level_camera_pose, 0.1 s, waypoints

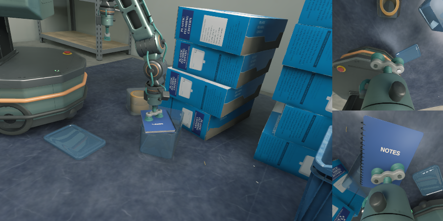R 0 407 743, 6 100 -2, -77 3 -64, 0. L -250 202 1075, 0 100 0, 23 0 -97, 40. Camera 591, 5 45 89, 99 -11 0
R500602436506600498423503436000 L438550519500600500523500403040

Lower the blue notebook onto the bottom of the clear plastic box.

R501601441505600497418503443000
